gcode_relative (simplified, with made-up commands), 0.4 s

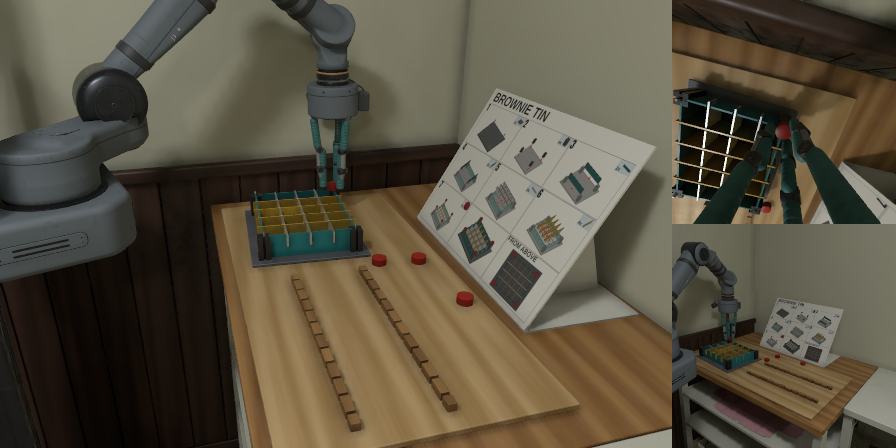R 587 57 77, 0 -1 -100, 78 62 -1, 27. Base. Camera -9 -873 470, 50 77 -41, 84 -54 0

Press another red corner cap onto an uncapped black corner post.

G91 G1 X0.3 Y-0.1 Z0.9 A0.0 B0.0 C0.0 S37.8
